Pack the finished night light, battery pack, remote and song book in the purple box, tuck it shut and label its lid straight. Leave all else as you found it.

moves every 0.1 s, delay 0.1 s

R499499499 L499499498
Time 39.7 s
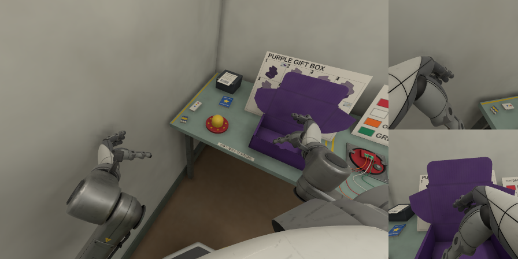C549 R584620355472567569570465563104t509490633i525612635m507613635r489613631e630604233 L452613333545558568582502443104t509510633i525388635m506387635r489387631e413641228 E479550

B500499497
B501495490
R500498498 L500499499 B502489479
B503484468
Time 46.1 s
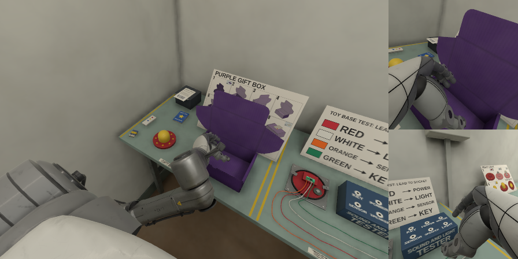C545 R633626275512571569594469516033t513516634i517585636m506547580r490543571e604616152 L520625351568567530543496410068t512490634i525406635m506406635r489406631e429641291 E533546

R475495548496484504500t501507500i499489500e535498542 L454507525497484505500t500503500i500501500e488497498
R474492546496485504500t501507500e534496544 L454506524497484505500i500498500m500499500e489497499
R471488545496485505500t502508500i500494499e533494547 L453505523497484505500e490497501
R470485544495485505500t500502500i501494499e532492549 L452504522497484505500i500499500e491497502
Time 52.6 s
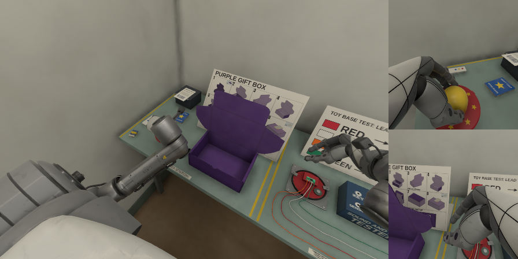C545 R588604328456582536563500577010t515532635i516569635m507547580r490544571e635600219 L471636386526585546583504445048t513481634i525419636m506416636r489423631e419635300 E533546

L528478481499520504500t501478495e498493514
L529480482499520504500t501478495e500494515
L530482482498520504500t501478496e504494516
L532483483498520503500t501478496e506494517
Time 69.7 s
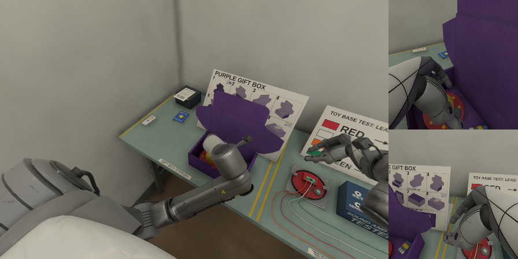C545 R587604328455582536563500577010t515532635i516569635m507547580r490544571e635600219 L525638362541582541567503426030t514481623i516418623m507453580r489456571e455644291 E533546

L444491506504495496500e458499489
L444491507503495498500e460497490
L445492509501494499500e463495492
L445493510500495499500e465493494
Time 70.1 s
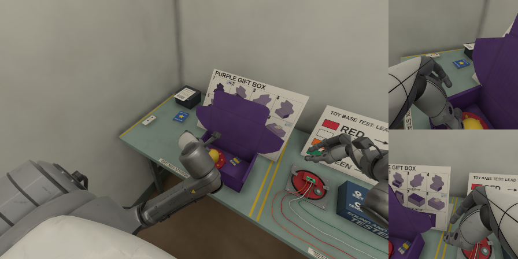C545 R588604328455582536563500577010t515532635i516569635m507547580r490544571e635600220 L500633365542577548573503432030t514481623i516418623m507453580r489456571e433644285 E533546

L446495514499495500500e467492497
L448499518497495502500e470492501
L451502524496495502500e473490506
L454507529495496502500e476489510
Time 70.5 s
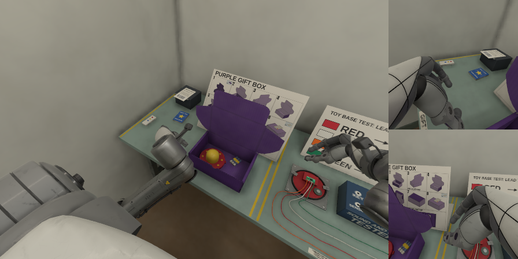C545 R588604328456582536563500577010t515532635i516569635m507547580r490544571e635600220 L479632372539578548577501436030t514481623i516418623m507453580r489456571e420640285 E533546

L456509533496497502500e477489510
L458511535e477488507
L459511535e477488506
L460512536e479488506
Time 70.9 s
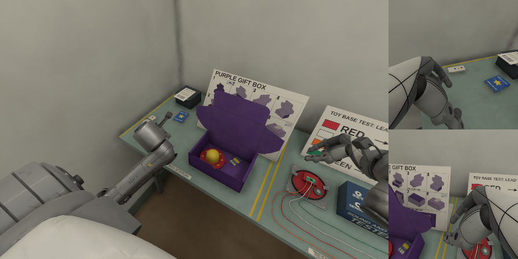C545 R588604328456582536563500577010t515532635i516569635m507547580r490544571e635600219 L461637386536581546579499439030t514481623i516418623m507453580r489456571e410635287 E533546

L461512537e482488508
L461513537e484488510
L461514537e487489512
L462514538e490489514
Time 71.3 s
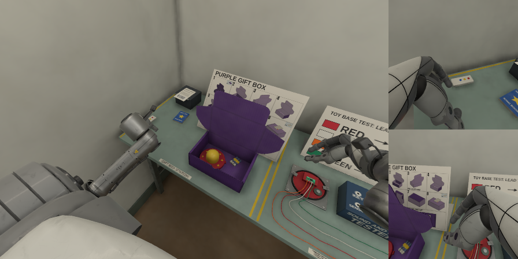C545 R588604328456582536563500577010t515532635i516569635m507547580r490544571e635600219 L447642400536581546579499439030t514481623i516418623m507453580r489456571e404631290 E533546

L471515535e496492516
L482517530
L493514520
L498506509
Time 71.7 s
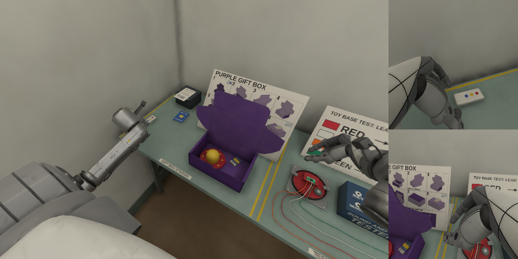C545 R588604328456582536563500577010t515532635i516569635m507547580r490544571e635600219 L434649415536581546579499439030t514481623i516418623m507453580r489456571e402627297 E533546

hold
hold
hold
hold
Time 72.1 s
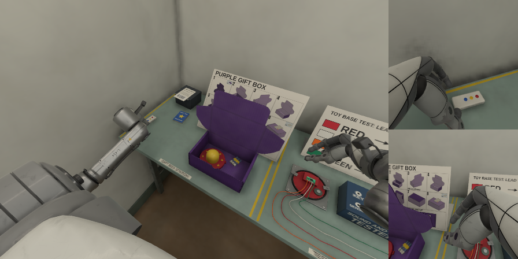C545 R588604328456582536563500577010t515532635i516569635m507547580r490544571e635600220 L434650417536581546579500439030t514481623i516418623m507453580r489456571e403628297 E533546

L502500499
R500499499
hold
hold
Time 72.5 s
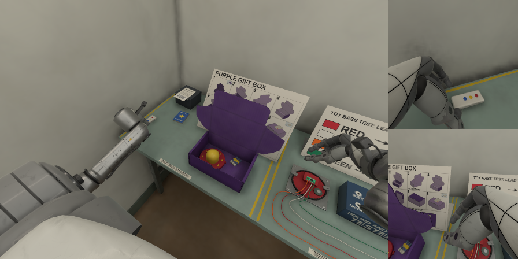C545 R588604328456582536563500577010t515532635i516569635m507547580r490544571e635600220 L434650417536581546579500439030t514481623i516418623m507453580r489456571e403628297 E533546

L502501501
L506511511
L510521520
L511522521
L508516516
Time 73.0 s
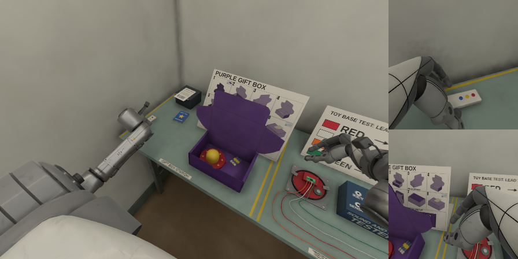C545 R588604328456582536563500577010t515532635i516569635m507547580r490544571e635600220 L437655421536581546579500439030t514481623i516418623m507453580r489456571e407629301 E533546

L505510510
L504507506t500499500i500502500e505499507
L502505503t501495500i501505500e503499505
L501502502
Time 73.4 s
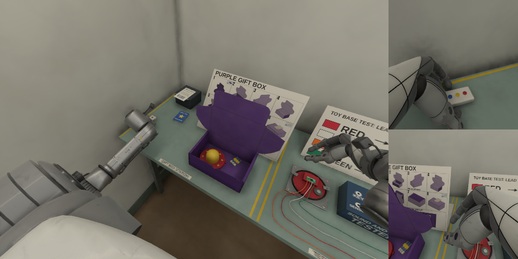C545 R588604328456582536563500577010t515532635i516569635m507547580r490544571e635600219 L439661427536581546579500439030t514481623i516418623m507453580r489456571e411629304 E533546

L501501501i501505500
Lt500499500i500505500
L500500499t500497500i500505500
Lt501496500i500505500
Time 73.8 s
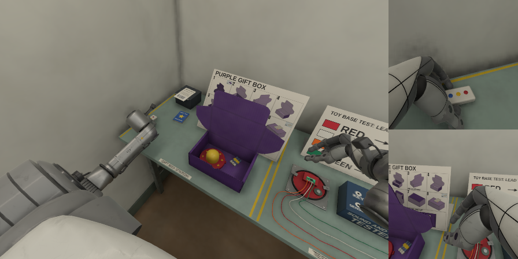C545 R588604328456582536563500577010t515532635i516569635m507547580r490544571e635600220 L439662428536581546579500439022t515477622i517424623m507453580r489456571e412629305 E533546

Lt501495500i501505500
L500499499t500499500i500501500
L500496499t500496499i501504498m500500499r500500499
L500491499t500492498i501507497m500500496r500500497
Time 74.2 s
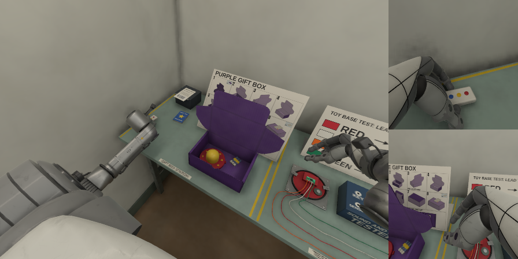C545 R588604328456582536563500577010t515532635i516569635m507547580r490544571e635600220 L439662428536581546579500439019t515475623i518428624m507453580r489456571e412629305 E533546

L500485499t500495499i501505498
L500480499t500496499i500503499m500500497r500500497
L500474499t500497499m500500497r500500497
L500471499m500500497r500500497
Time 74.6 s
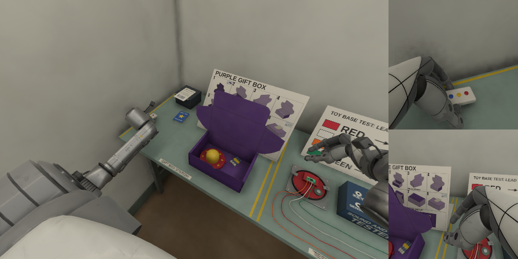C545 R588604328456582536563500577010t515532635i516569635m507547580r490544571e635600219 L439657427536581546579500439018t516474622i518428623m507453576r489456568e411629306 E533546

L500480499m500500497r500500497e494493506
Lm500500497r500499497e496496504
L500498499
hold
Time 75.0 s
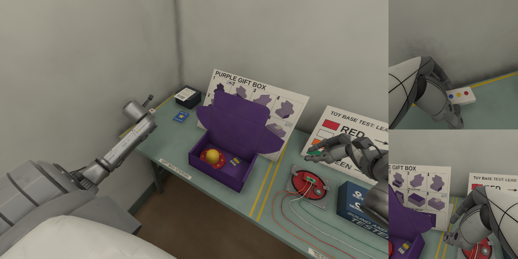C545 R588604328456582536563500577010t515532635i516569635m507547580r490544571e635600219 L439649427536581546579500439018t516474622i518428623m507453572r489456564e409626307 E533546

hold
hold
hold
L500498498
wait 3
L513499489500504501500
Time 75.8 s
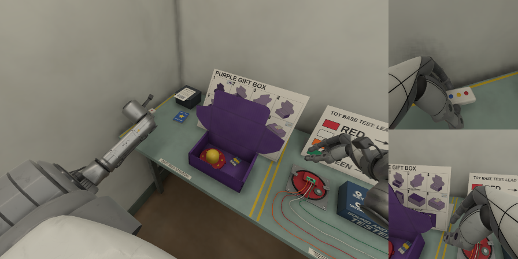C545 R588604328456582536563500577010t515532635i516569635m507547580r490544571e635600219 L439649427536581546579500439018t516474622i518428623m507453571r489455563e409626307 E533546

L526499478499507502500
L536494469498509502500
L538487466498510502500t500495499i501505498m500499499r500499499e499503492
L540483464498510503500t500494499i501506498m500499498r500499498e498501494
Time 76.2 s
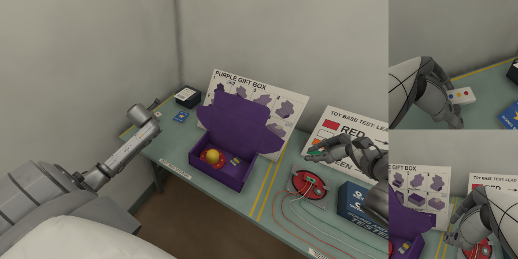C545 R588604328456582536563500577010t515532635i516569635m507547580r490544571e635600219 L450648418538583541573501432018t516474622i518428623m507453571r489455563e409628304 E533546

L539482464498510503500t500493499i501507498m500499498e500501497
L540482464498510503500t500492499i501508498m500500498r500499498e503502500
L541482465498510503500t500491498i501509497e506502504
L542482466497510503500t501490498e509502508
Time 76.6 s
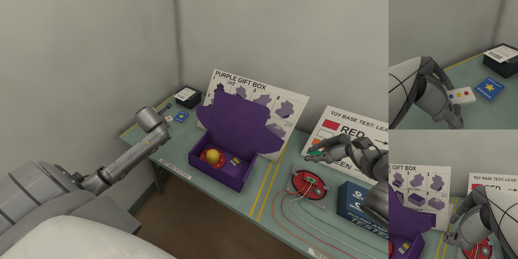C545 R588604328456582536563500577010t515532635i516569635m507547580r490544571e635600220 L468640402539586534562503422018t516474622i518429623m507452568r489453561e409630302 E533546

L544482468497511503500t501490498e513502511
L545483469497511503500t500490498e518502514
L546485470497510503500t500491498e522502516
L547487471497510503500t500491498e526503517
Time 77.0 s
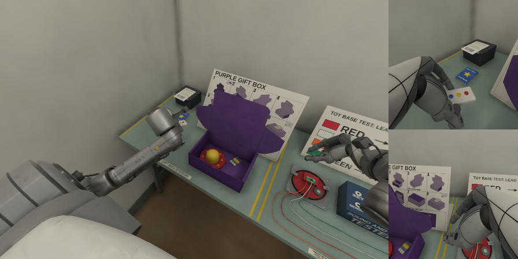C545 R588604328456582536563500577010t515532635i516569635m507547580r490544571e635600220 L486634389539589525550503414017t516474622i518429623m507452568r489453561e416631307 E533546

L548489471497510503500t500491498e529504517
L548494470497510503500t500491498e531504514
L547499469498510504500t500491498e532505511
L545504468498510504500t500491498e531506506
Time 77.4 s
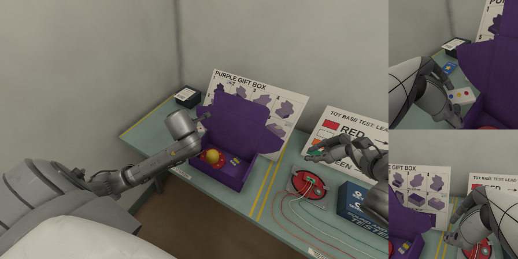C545 R588604328456582536563500577010t515532635i516569635m507547580r490544571e635600220 L503632378538591518540502408017t516474622i518429623m507452568r489453561e425632311 E533546

L544508466498509504500t500491498e530507503
L542512465497509503500t500491498e529507499
L541515465498509503500t500491498e528507497
L540518466498509503500t500491498e527507495
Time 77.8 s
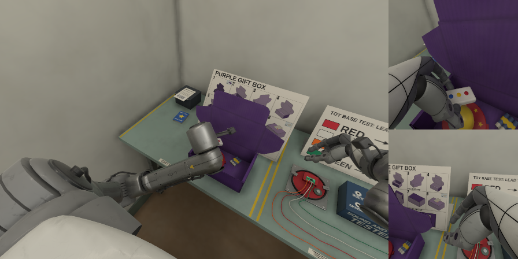C545 R587604328456582536563500577010t515532635i516569635m507547580r490544571e635600220 L523637362534594511526502403017t516474622i518429623m507452568r489453561e439636311 E533546

L539519466498508503500t500491498e527506494
L537522467498508504500t500491498e525506492
L533524470498508504500t500491498e521505492
L522526480499507503500t500491498e509503493
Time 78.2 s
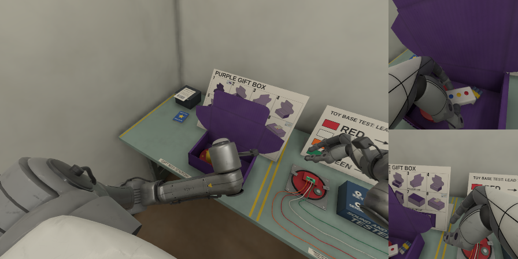C545 R587604328456582536563500577010t515532635i516569635m507547580r490544571e635600220 L537645351529595506516501401017t516474622i518429623m507452568r489453561e447638309 E533546

L510527490499505502500t500491498e498502495
L501524497499503501500t500491498
L498518500t500491498
L496514500t500491498
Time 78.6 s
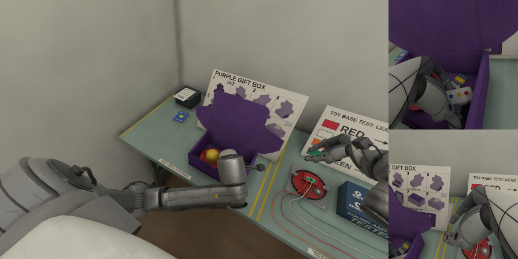C545 R587604328456582536563500577010t515532635i516569635m507547580r490544571e635600220 L541656347527596503510500401017t516474622i518429623m507452568r489453561e449639307 E533546

L495513499t500494499i501506498
L496509499t500498500i500502500
L498504500t500501500i500499500
hold
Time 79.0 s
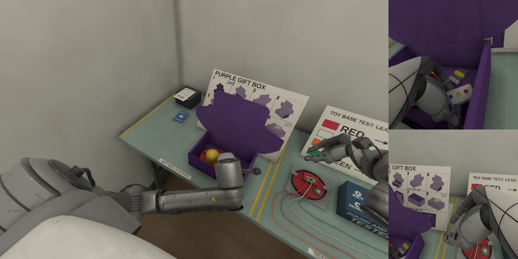C545 R587604328456582536563500577010t515532635i516569635m507547580r490544571e635600220 L540661347527596503510500401018t516474622i518428624m507452568r489453560e446640305 E533546

Lt500501500
Lt500501500i500499500
Lt500503500i500497500
Lt499506500i499492500m500501503r500501503
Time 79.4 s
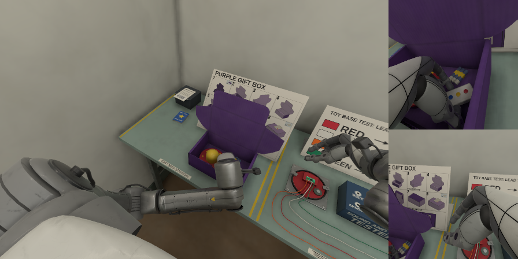C545 R587604328456582536563500577010t515532635i516569635m507547580r490544571e635600220 L540661347527596503510500401021t515476622i518427624m507452568r489453560e446640305 E533546

Lt499504500i499494500m500501507r500501506
Lt500501500m500502508r500501506
L498500500m500500507r500501506
Lm500500505r500502505
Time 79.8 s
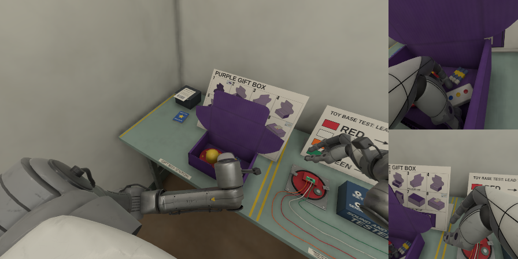C545 R587604328456582536563500577010t515532635i516569635m507547580r490544571e635600220 L540661347527596503510500401027t515480622i517420624m507454576r489455567e446640305 E533546

Lt500499500
Lm500500502r500501502
hold
L499490499
L499474499e508497509
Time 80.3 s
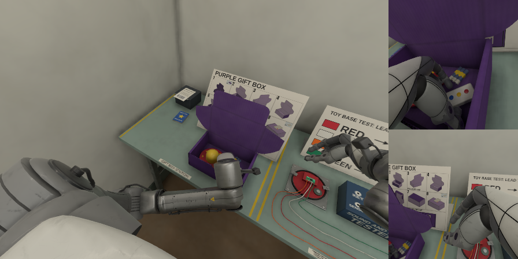C545 R587604328456582536563500577010t515532635i516569635m507547580r490544571e635600220 L540661347527596503510500401026t515479622i517420624m507453580r489457571e446640305 E533546

L497459501500499499500t500503501i500496501e511495513
L493452504501498499500t499507504i500493504e511494515
L483455510503495498500t498510507i500490507e504494513
L471464518504492496500t497513510i500490510e491495509
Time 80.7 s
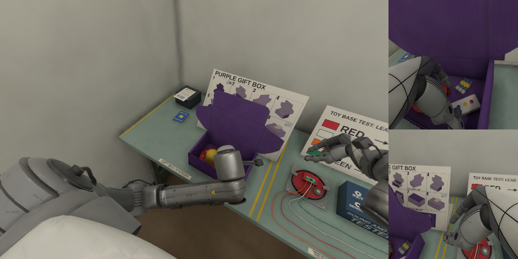C545 R587604328456582536563500577010t515532635i516569635m507547580r490544571e635600220 L538645348529596505512501401034t514484625i517414626m507453580r489457571e449638310 E533546

L461472524505489495500t497512507i500495507e479496505
L457477527505488495500t499505504i500495504e475496504
L457480529505488496500e474495503
L458484530505488496500e474495501
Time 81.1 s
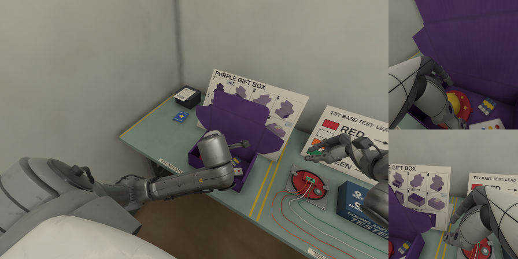C545 R587604328456582536563500577010t515532635i516569635m507547580r490544571e635600220 L523633358534593515527506404050t511495634i516405635m507453580r489457571e439636311 E533546

L459488533504488495500e474495500
L460493535504487495500e476495499
L462498537504487495500e479495498
L465504540503487495500e482496497
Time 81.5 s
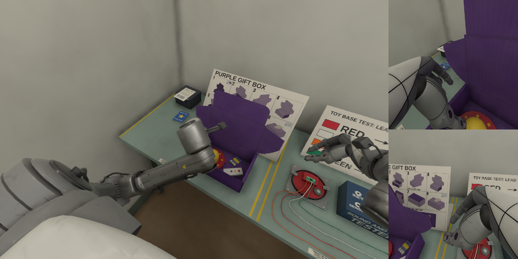C545 R588604328456582536563500577010t515532635i516569635m507547580r490544571e635600220 L507629373537589526544508410050t511494634i516404635m507453580r489457571e429634310 E533546

L468510542502488495500e486497498
L470513542502488495500e489497499
L471515542502488494500e493498500
L471515543502488494500e496497502
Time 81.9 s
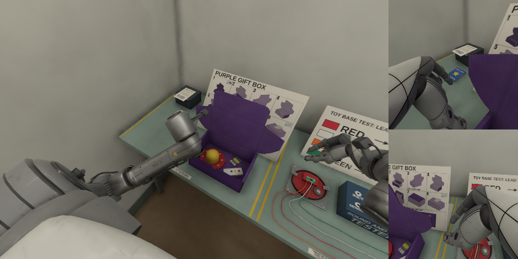C545 R588604328456582536563500577010t515532635i516569635m507547580r490544571e635600220 L494633391538586534559506419050t511494634i516404635m507453580r489457571e424632310 E533546

L470515543501489494500e498497504
L470514543500489494500e499496507
L470515542500490495500e500495509
L470515542500492495500e500494511
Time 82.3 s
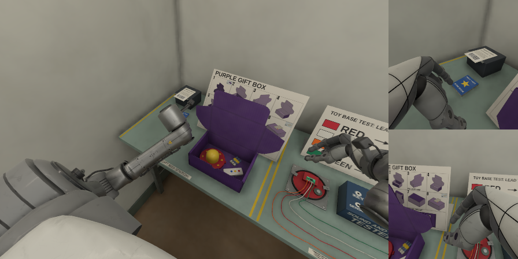C545 R588604328456582536563500577010t515532635i516569635m507547580r490544571e635600220 L482639409540583540570500429050t511494634i516404635m507453580r489457571e422631312 E533546

L477516539500494496500e503494512
L488517533
L497515522
hold
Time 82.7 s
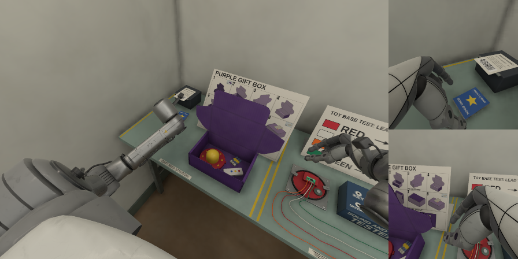C545 R588604328456582536563500577010t515532635i516569635m507547580r490544571e635600219 L474646424541581542575496434050t511494634i516404635m507453580r489457571e424629316 E533546

L501501501
hold
hold
L500500499
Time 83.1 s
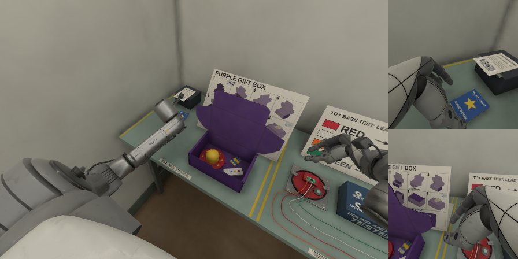C545 R587604328456582536563500577010t515532635i516569635m507547580r490544571e635600219 L474647426541581542575497434050t511494634i516404635m507453580r489457571e424629316 E533546

hold
L501500499
hold
hold
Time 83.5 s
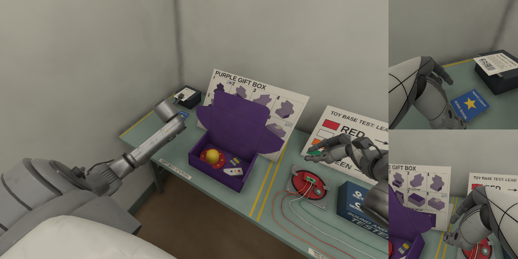C545 R588604328456582536563500577010t515532635i516569635m507547580r490544571e635600219 L475648426541581542575497434050t511494634i516404635m507453580r489457571e425629316 E533546

hold
L507511508
L514523516
L516524517
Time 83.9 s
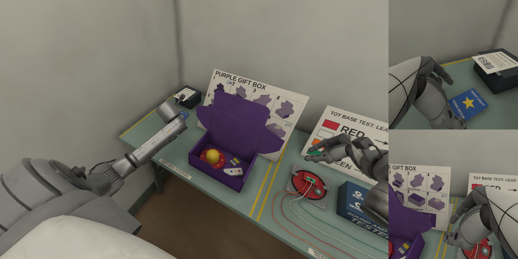C545 R588604328456582536563500577010t515532635i516569635m507547580r490544571e635600220 L477651428541581542575497434050t511494634i516404635m507453580r489457571e426629317 E533546

L513517512
L508510508501500500500
L505507505i500501500
L503505503t501496498i500505497
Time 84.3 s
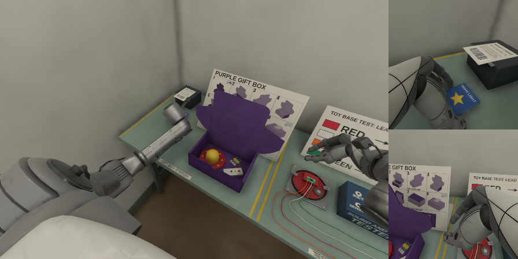C545 R587604328456582536563500577010t515532635i516569635m507547580r490544571e635600219 L481658433540581543575497434050t511494634i516404635m507453580r489457571e433629320 E533546

L502505501e502498504
L501505500t501496497i500505495
L500505500t502494495i500504495
L499505500t502494495i500505495
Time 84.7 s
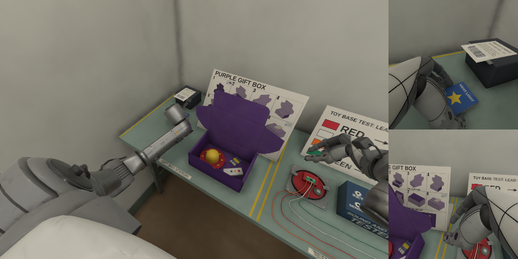C545 R588604328456582536563500577010t515532635i516569635m507547580r490544571e635600220 L482659434541581543575497434044t512492632i516410631m507453580r489457571e433629321 E533546

L499504500t502494495i500505495
Lt501496498i500501500
Lt500495501i500505501m500500499r500500499
L498497499t500491501i501511501m500500497r500500497
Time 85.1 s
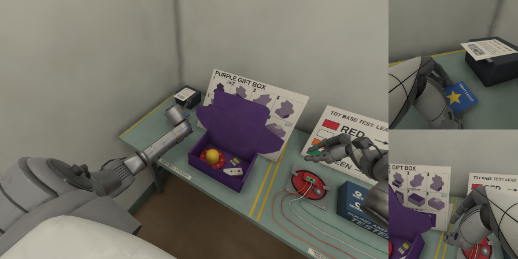C545 R587604328456582536563500577010t515532635i516569635m507547580r490544571e635600219 L482660434541581543575497434038t513487627i516412628m507453580r489457571e434629321 E533546

L499492499t500488500i501514498m500500496
L499486499t500488499i501512498r500500497
L500481499t500492498i500506498m500500497r500500497
L500475499t500492498i501506498m500500497r500500497
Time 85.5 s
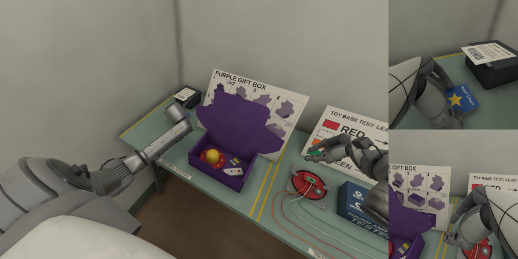C545 R587604328456582536563500577010t515532635i516569635m507547580r490544571e635600219 L482657434540581543575497434031t514483628i517419628m507453576r489457567e434629321 E533546

L500472499t500491498i501507498m500500497r500500497
L500480499t500491498i501508497m500500497r500499497
L500491499t500490498m500500497r500499497
Lt500490498m500500497r500499497
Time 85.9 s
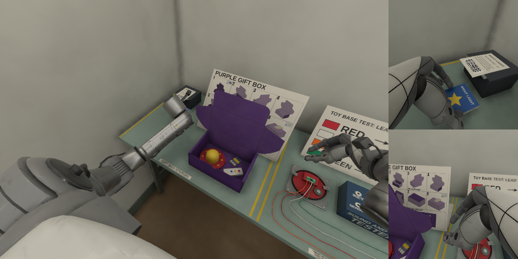C545 R587604328456582536563500577010t515532635i516569635m507547580r490544571e635600219 L482649434540581543575497434031t514483627i517418627m507453572r489456563e433627323 E533546

Lt500490497m500499497r500499498
Lt500490497i501509497
Lt500490497m500499498r500498499
L499497499t500491498m500499499
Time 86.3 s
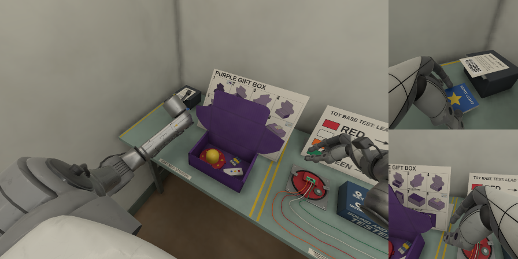C545 R587604328456582536563500577010t515532635i516569635m507547580r490544571e635600219 L482648434540581543575497434032t514483626i516417626m507452568r489454561e433627323 E533546

Lt500490498
Lt500490499
Lt500490498
Lt500489498
Lt500489498
L503497491499501500500t500490498e497499500
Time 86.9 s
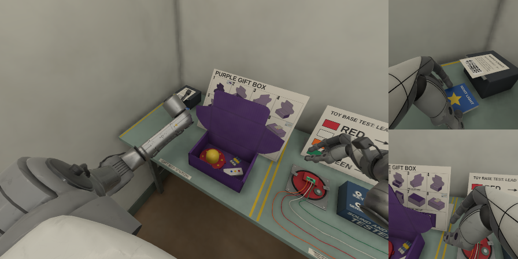C545 R587604328456582536563500577010t515532635i516569635m507547580r490544571e635600219 L482648434540581543575497434033t514483626i516417626m507451568r489453560e433627323 E533546

L507495477497504500500t500490498
L506490464496506501500t500490498
L502485454495508501500t500490498
L498480450495508501500t500490498e478503483
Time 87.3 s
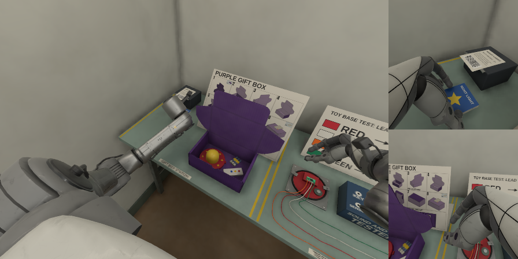C545 R587604328456582536563500577010t515532635i516569635m507547580r490544571e635600219 L484646426542582538572496431033t514483626i516417626m507451568r489453560e430628320 E533546

L497478448495509501500t500490498e477501484
L499478449495509502500t500490498e480501486
L503479449495509502500t500490498e485501489
L509479450496509502500t500490498e491501492
